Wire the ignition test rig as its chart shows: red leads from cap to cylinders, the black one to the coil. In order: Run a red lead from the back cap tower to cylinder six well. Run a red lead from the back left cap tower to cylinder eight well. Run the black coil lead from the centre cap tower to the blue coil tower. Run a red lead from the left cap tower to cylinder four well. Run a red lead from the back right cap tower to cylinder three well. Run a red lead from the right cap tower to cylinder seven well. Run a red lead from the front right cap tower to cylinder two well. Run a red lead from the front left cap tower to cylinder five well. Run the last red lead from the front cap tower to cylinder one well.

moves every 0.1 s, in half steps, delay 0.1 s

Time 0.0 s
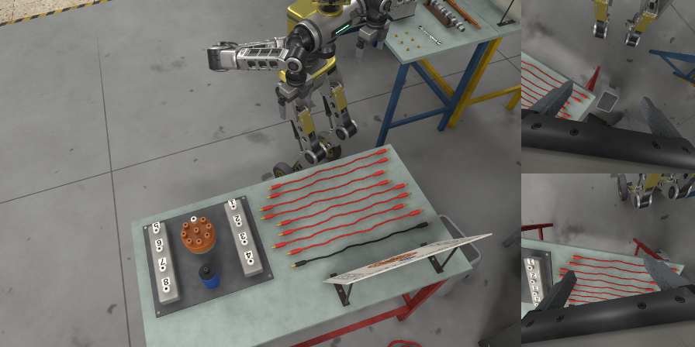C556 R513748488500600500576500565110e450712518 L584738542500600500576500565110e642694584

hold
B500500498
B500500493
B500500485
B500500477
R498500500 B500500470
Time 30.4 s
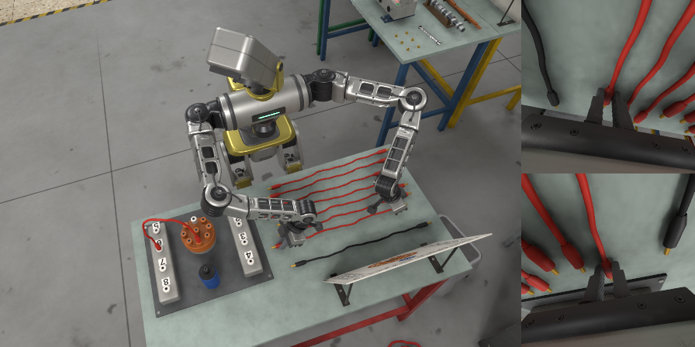C556 R495817389460591487530500405014e448743395 L605817423541591512470501595014e607732474

R502466500505500485500 L498466498497500515500
R500462500506500479500 L493462497494500521500
R496470501510500474500 L489468496490500526500
R493470497511500470500 L483470495489500530500
R491468497512500465500 L477468494490500534500
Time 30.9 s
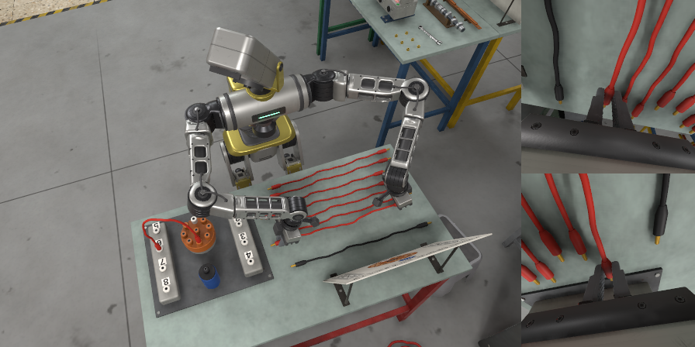C556 R494810389477597493530500405014e439740393 L604810423524597507470501595014e610730482

R485468497512500465500 L466468490490500536500
R480468491510502466500 L454468484488500537500
R480462479509504468500 L434462481487500533500
R480456469507504472500 L416456482487498531500
R481452459504506477500 L405454482490496526500
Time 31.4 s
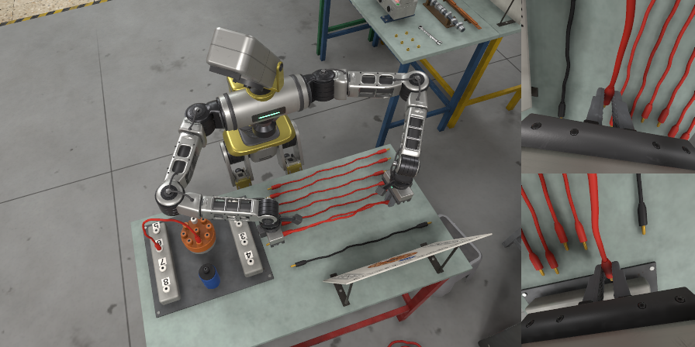C556 R490800385508600502529499404014e416738395 L590800419492600496470501595014e611729489

R484452454501508482500 L402456483492496522500e495486485
R481452451500510486500e469482509 L397458481491496520500
R479452451500510486500 L397460481491496518500
R477454451499510482500 L397462481491494520500
R471458450499510482500 L397464481491494520500
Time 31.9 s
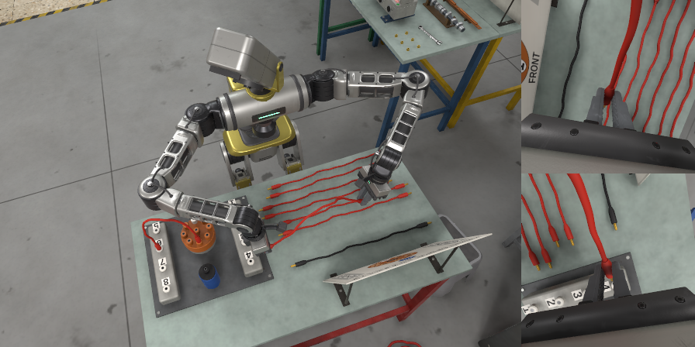C556 R484787373525597501521496402014e404735398 L563788414474596487465503594014e610726486

R465458449499510482500 L395466480491496520500
R463460450499512482500 L393468480491496520500
R457466451499512482500 L393472482489496520500
R451470454499512480500 L395474482489496520500
R443474455498512478500 L393474480489494520500e477488449
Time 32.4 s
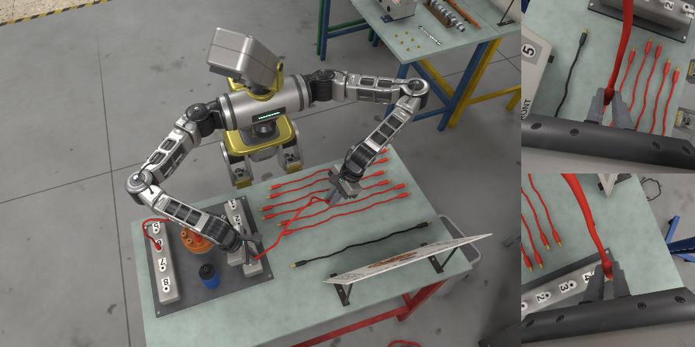C556 R474776359541591496509492401014e394734403 L534780410457588478461504592014e607724475

R440478458498514478500 L393476480489494520500e472484446
R432484461500514478500 L393480480489496520500
R427488464500514478500 L393480480492496522500
R418494470500514478500 L393482480492496522500
R412498475498514476500 L393484480489494520500
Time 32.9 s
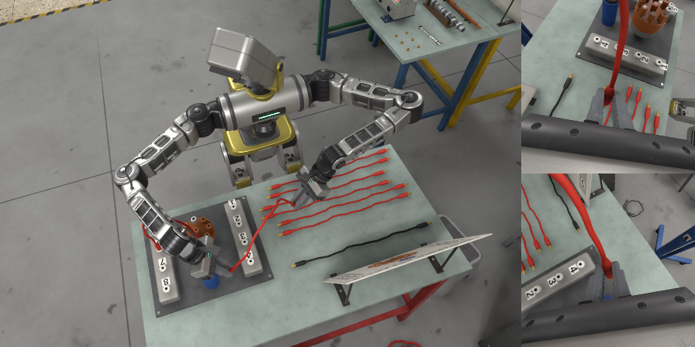C556 R455771349559580489494491401014e382736412 L504774405443576469456503590014e599722460

R407504480498514476500 L393486480489494520500
R402510487500514476500 L397488481489494520500e441510439
R399516493500514476500 L403490480491496518500
R398518500500514478500 L409490481491496518500
R399522505500514480500 L414492483491496518500
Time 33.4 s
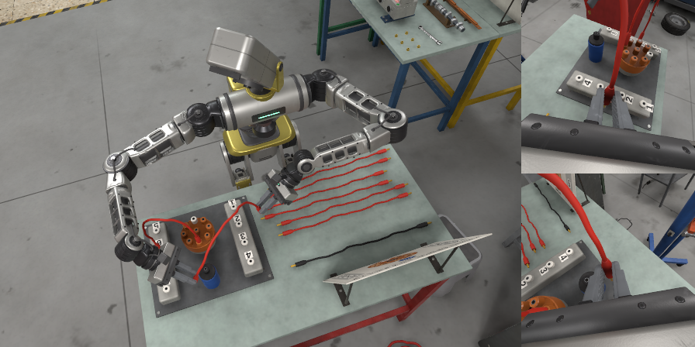C556 R429774345573565479479492402014e371738425 L476770400432562461451502587014e584724443

R402522509499512480500 L420494484491494516500
R403524515499512480500 L424494485492494514500
R402528519500512480500 L427494486492496514500e445546473
R405530523500510480500 L429496486492498514500e443542477
R412532521499510482500 L428500484494496513500e438546480
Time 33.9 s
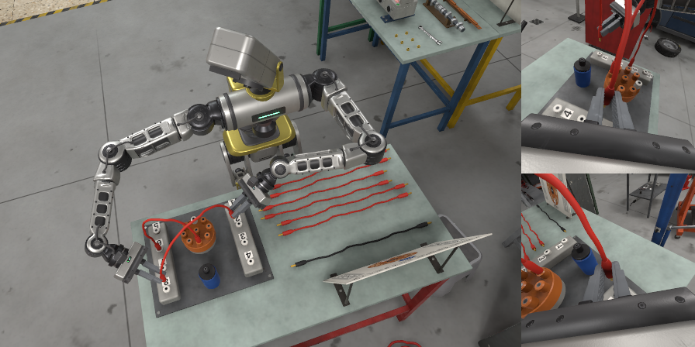C556 R402780349581549470467497406014e365737436 L455769396426549454448501585014e568738433

R453536508500508488500 L429512476496496511500e438546484
R495538495501506492500 L434522471495498507500e435536487
R528534487 L446526471
R536528486 L459524475
R534520488 L470520481
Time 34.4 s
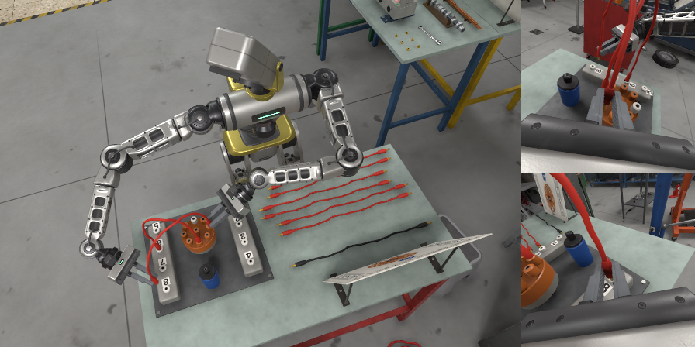C556 R396789350584542465462500408014e365740435 L437773389424542451446500584014e551748429

R525514490 L479514485
R513506496 L491508494
L498504498
hold
R500500500
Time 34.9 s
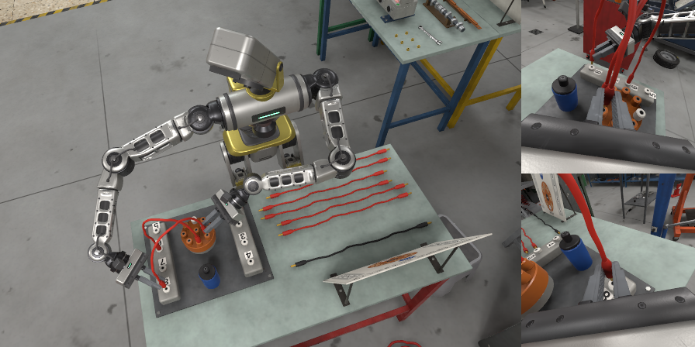C556 R401792348584542465462500408014e366742433 L433776387424542451446501584014e546750429

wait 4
R500510498500500498500 L500510500500500502500
R498520498 L502518502
R498524500 L502522500
R500518500 L500520500
R500510500
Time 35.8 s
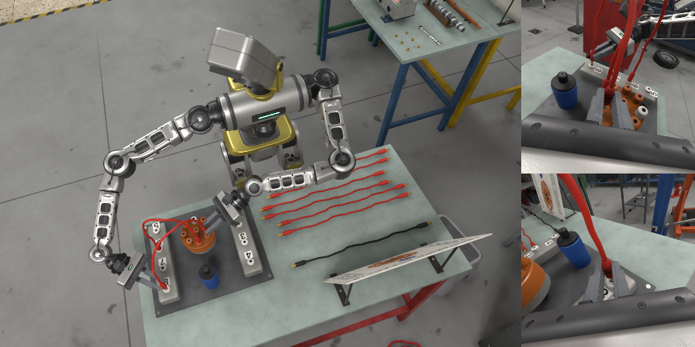C556 R400795348584541465462500408014e367744432 L434779387423542451446500584014e546753430

L500506500500500500500
hold
hold
R500514498 L500516500
R500526500 L500528500
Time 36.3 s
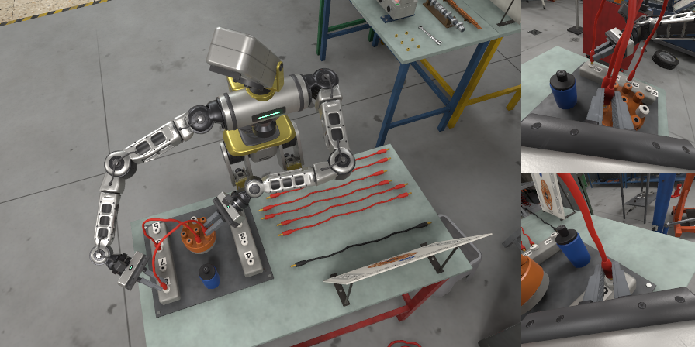C556 R401796348584541465462500408014e368744431 L433780387423541451446500584014e546754430

R500534500 L500536500
R500534500 L500536500e496510503
R500534498 L500536500e498504500
Le498502500
hold
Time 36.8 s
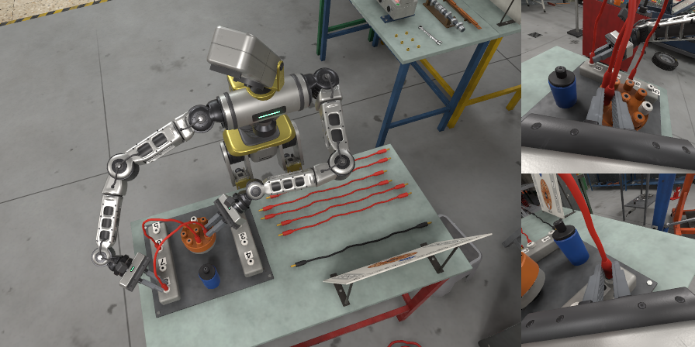C556 R400800348585539464462499408014e369747430 L434783387422538450446501584014e546758431

hold
R500512498 L500514500
R500500498 L500502500
R500498500 L500500500
R500498500500500502500
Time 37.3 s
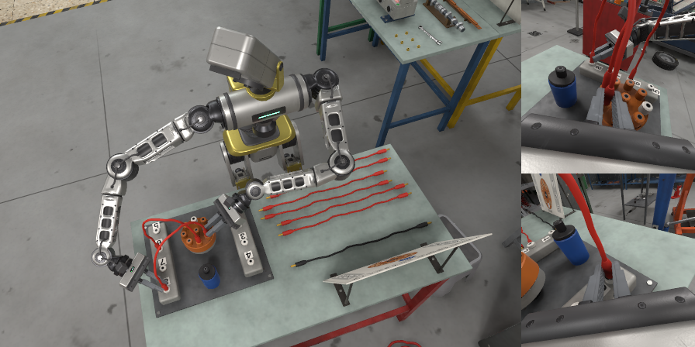C556 R401800348584541465462500408014e368746431 L434783387423541451446500584014e546756431

hold
hold
hold
R500498500500500500510 L500498500500500500510
R500498500500500500507 L500498500500500500507
hold
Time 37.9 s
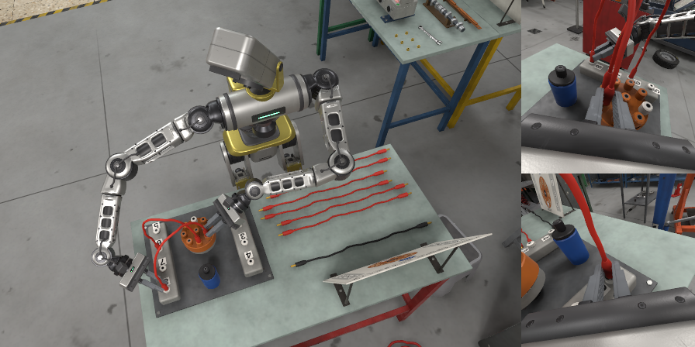C556 R401799348584541465462500408015e368746431 L433783387423541451446500584024e546756431

hold
R496500501 L502500502
R487496504 L512498508
R473488511500500502500 L525490514502502498500
R462468517 L536468520
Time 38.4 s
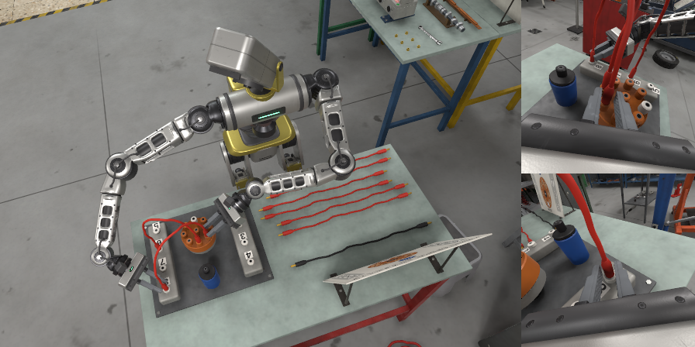C556 R399798349584541465462500408021e368745432 L435782388423541451446500584021e549755431

R458444515500500502503 L545448525500500498503
R464424502499498508500 L560442528503500495500e561438501
R478412481500494514500 L577448523506502489500
R501418457502490524500 L592472514509504482500
R522430439501490530500e531492444 L601496509510504478500
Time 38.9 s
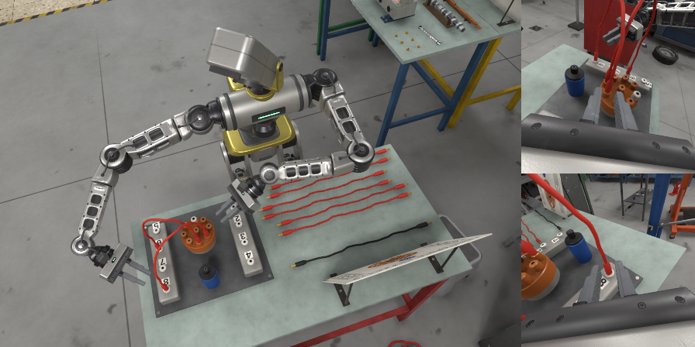C556 R390783349582546467464498407024e365739434 L449770394425546453447500585024e562743431

R535438435502490534500e542484430 L607510506512504476500
R542444440502488536500e552476426 L613514507514504473500
R548456451500488536500 L615514506513504471500
R554464460500488536500 L615514506513504471500
R558474470500490536500 L615516506513504471500
